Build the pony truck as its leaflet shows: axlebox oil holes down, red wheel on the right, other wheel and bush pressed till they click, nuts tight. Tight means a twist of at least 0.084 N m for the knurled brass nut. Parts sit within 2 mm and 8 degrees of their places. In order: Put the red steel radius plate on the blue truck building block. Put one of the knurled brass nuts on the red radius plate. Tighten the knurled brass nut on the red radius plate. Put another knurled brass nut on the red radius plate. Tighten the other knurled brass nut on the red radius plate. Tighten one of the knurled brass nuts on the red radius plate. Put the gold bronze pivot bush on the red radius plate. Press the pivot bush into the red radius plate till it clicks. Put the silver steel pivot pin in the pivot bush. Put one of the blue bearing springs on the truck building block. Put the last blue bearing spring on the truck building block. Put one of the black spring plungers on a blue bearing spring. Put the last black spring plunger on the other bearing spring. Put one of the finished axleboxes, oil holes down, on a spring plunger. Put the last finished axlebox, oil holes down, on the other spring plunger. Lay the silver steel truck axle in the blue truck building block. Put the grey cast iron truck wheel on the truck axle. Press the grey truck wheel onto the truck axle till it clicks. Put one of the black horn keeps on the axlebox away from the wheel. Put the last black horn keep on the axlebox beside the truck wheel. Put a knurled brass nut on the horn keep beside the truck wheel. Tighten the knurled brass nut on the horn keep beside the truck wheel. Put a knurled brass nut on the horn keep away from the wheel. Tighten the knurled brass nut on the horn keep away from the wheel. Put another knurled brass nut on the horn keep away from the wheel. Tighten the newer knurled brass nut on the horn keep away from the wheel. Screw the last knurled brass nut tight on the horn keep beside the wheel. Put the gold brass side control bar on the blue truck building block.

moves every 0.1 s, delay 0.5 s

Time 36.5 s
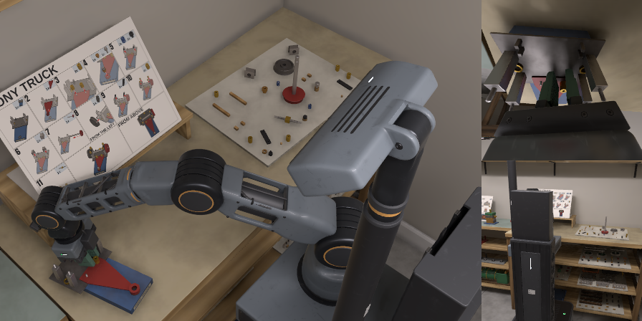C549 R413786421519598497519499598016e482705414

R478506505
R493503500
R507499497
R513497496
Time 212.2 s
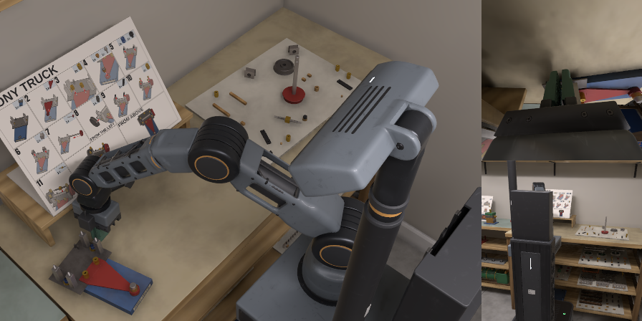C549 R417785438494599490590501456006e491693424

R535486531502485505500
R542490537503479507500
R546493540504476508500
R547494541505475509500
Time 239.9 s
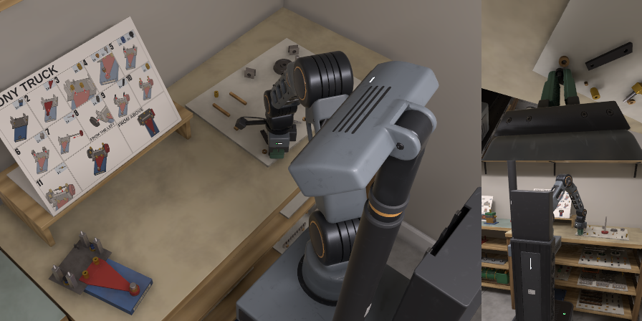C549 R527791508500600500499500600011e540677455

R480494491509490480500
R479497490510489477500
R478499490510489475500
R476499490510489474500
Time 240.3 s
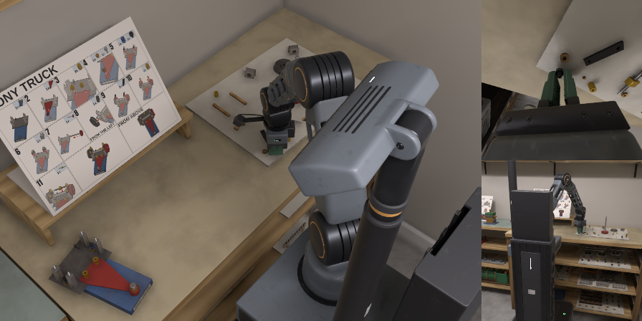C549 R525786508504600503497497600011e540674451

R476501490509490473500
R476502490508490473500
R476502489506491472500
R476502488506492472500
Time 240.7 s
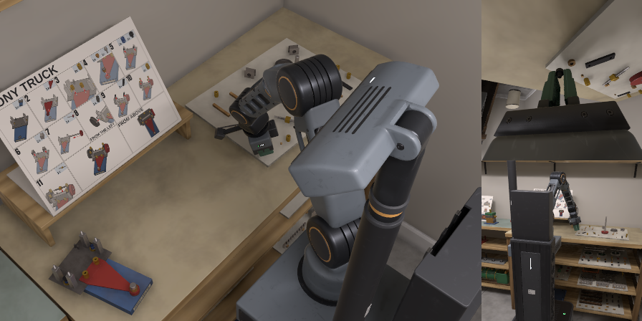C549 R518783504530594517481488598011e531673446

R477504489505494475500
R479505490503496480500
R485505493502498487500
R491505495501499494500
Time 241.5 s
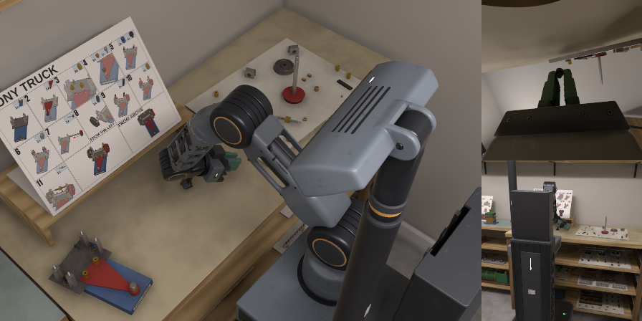C549 R499784496575548545451496587011e500693444

R500505500
hold
R500501500
hold
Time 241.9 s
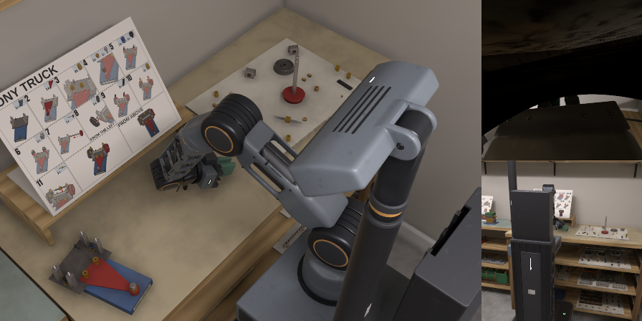C549 R495787494578541547449500586011e496697444

hold
R501501500500500500516
hold
hold
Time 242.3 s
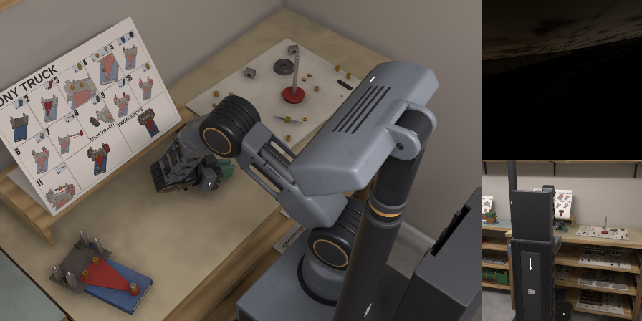C549 R495789494578541547449500586011e496698444

R500501500
hold
hold
hold
hold
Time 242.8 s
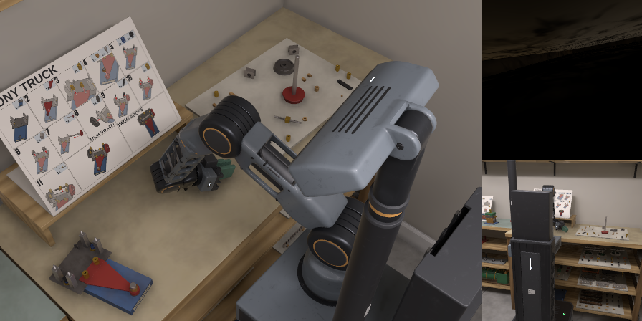C549 R495789494578541547449499586011e496698444

R500496500
R500492500499500501500
R501490500496500506500
R501490501493500511500
R501494501490500517500
R502498501487500522500
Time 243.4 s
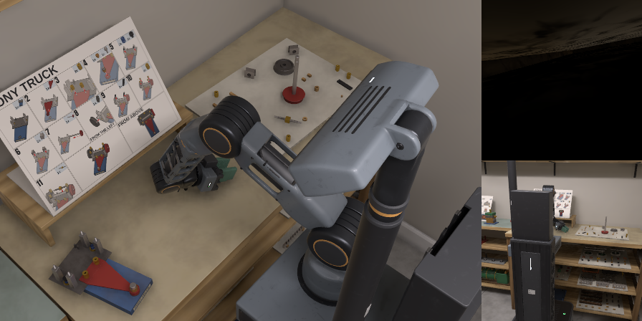C549 R495789494578541547449500586027e496699444

R502501501486500524500
R502502501485500525500
R501503501485500525500
R502502501485500525500
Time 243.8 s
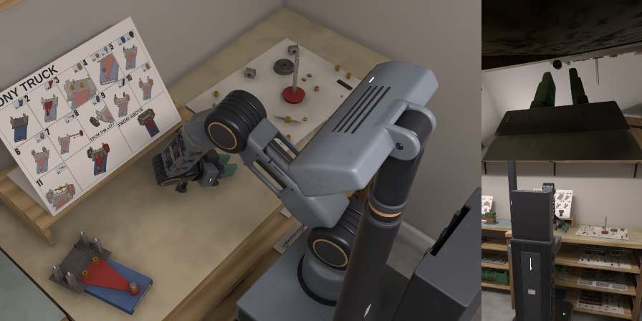C549 R495785494575549545449500586027e499693443

R502503501485500524500
R501503501486500524500
R501503501487500521500
R501502501489500518500
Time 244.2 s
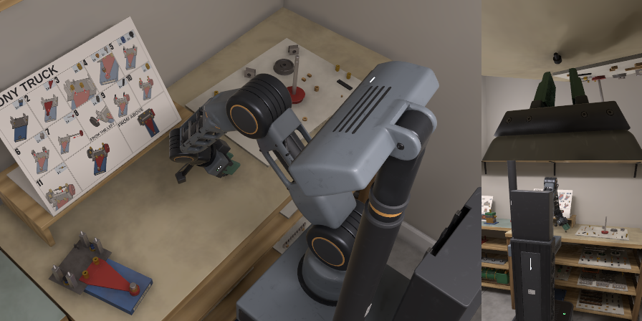C549 R496786494553579532449500586027e511682443

R501502501492500513500
R501502501495500509500
hold
hold
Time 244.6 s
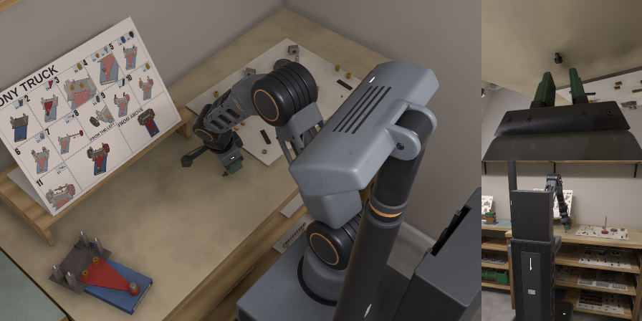C549 R496787495521597513449500586027e522676444

hold
hold
hold
R499502499
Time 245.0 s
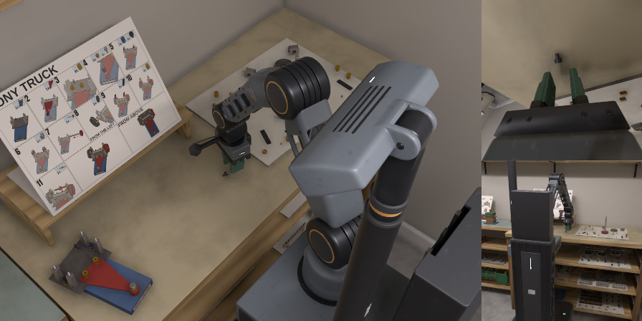C549 R497788495501600501449499586027e527675446

R499504499500501500500
R498506498
R497508497500501500500
R497509497500501500500
R498509498500501500500
R499508499
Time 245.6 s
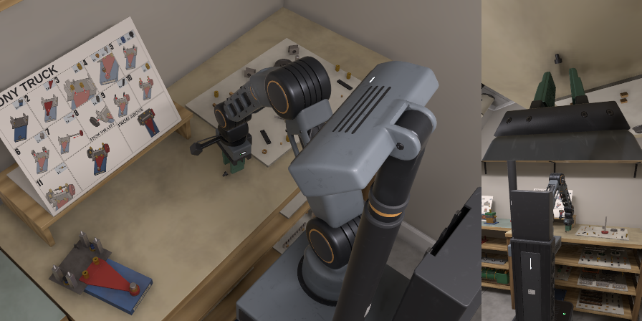C549 R497788495500600501449499586027e527675447

R500507500
R500505500
R500503500
R500504500
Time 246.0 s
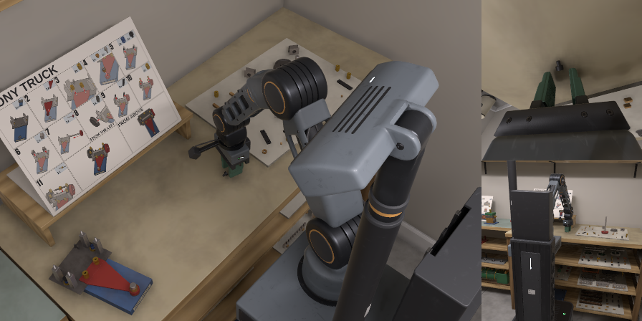C549 R496791494500600501450499587027e526676448

R500504500500500500497
hold
R500504500500500500496
hold
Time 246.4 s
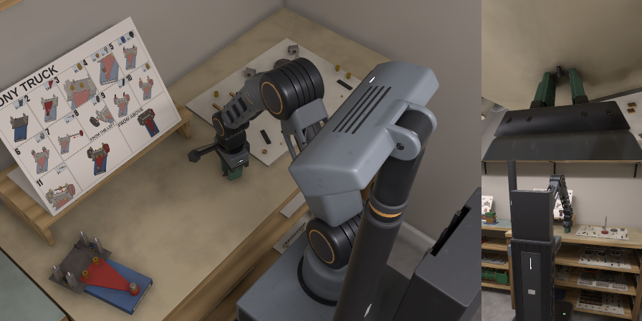C549 R495794494500600501451499587027e525678449

R500504500500500500497
hold
R500504500500500500497
hold
R500504500500500500497
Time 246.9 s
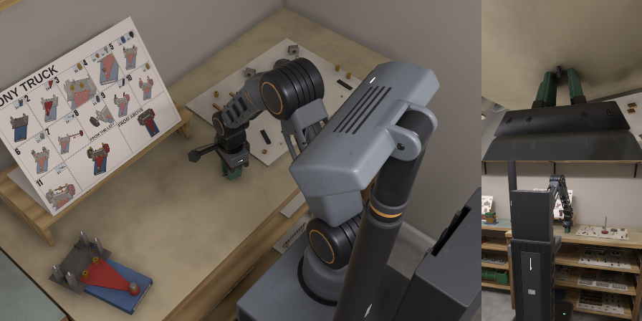C549 R495794494500600500451500587023e525678449

hold
R500504500500500500497
hold
R500504500500500500497
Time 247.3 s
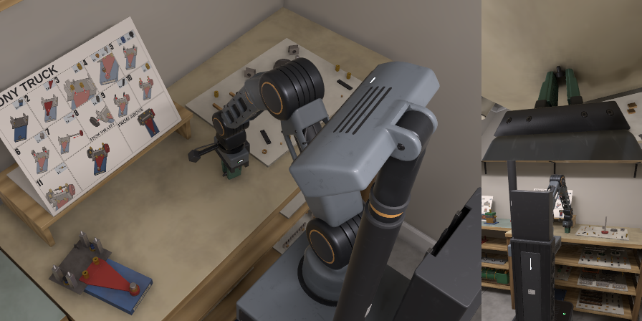C549 R495794494500600500451500587017e525678449

hold
hold
hold
R500501501
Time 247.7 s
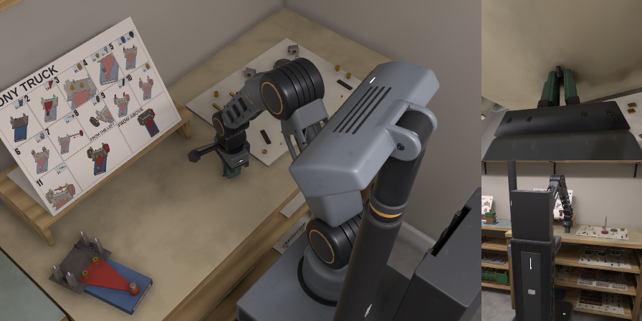C549 R496794494500600500451500587012e525678449

R501498501501500499500
R503493504502500497500
R506488506504500494500
R510486509507500489500
R513488511509500484500
R515489514511500480500
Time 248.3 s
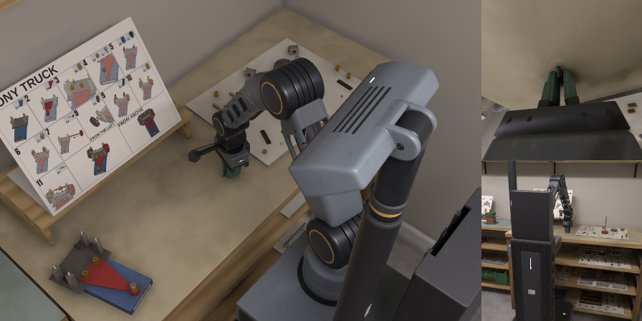C549 R496794494500600500451500587011e525678449

R517489516513500478500
R518489518514499477500
R518489518514499477500
R518490519514500476500
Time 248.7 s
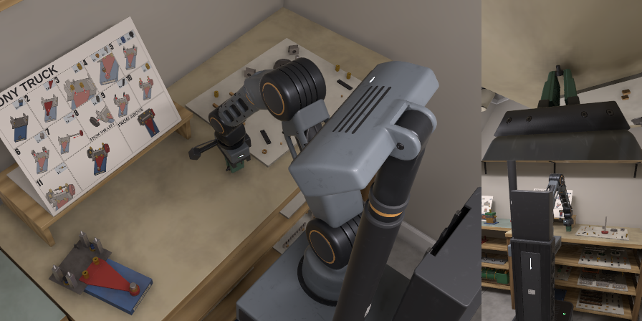C549 R499789497512599508451499587011e525676447

R518491519514500476500
R517493519514500476500
R516494519514499477500
R514498519512499479500
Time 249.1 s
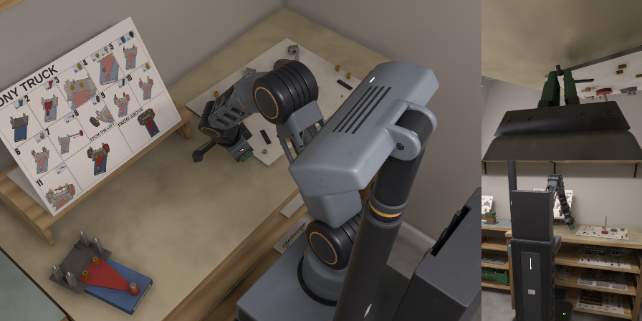C549 R506784503541588525450499587011e522677446

R511502518510500482500
R507504513506500488500
R504504508503500494500
R502502504
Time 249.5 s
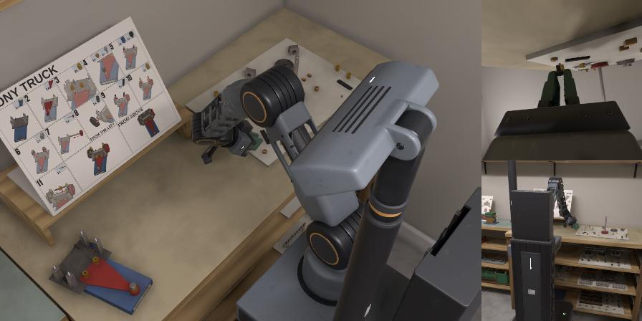C549 R513781511567563540450499586011e516683450

hold
hold
hold
hold
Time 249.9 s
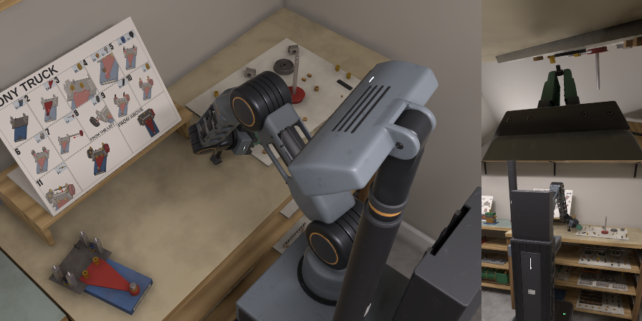C549 R517782518578542546449500586011e511692456

R502501497
R504501494
R505501491
R506502489
R507503488
R506503490
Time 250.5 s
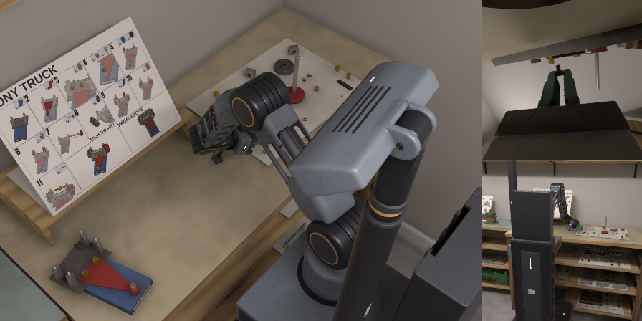C549 R517782518579541546449500586011e511693457

R504504494
R502505497
R501505499
R500504500
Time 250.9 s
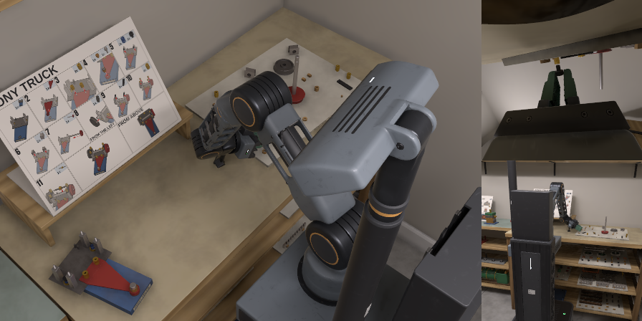C549 R519783515579541546449500586011e511692455

R500504500
R500502500
hold
hold
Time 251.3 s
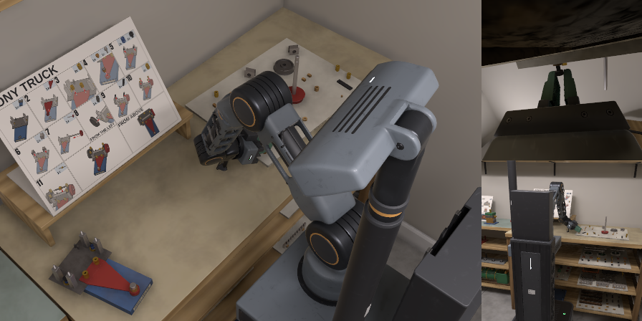C549 R521784512579541546449500586011e511691455

R500502500500500500510
hold
hold
hold
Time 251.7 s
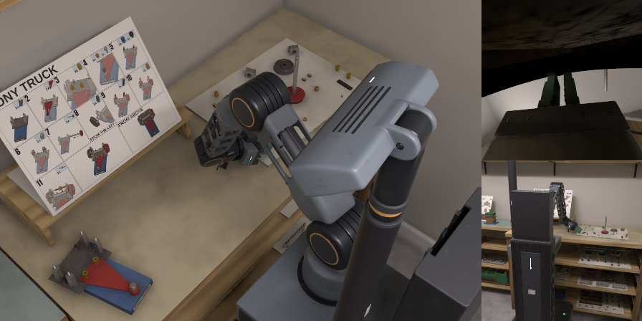C549 R521785512579541546449500586011e511692455

hold
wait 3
R498498498
R495496496
R490495494
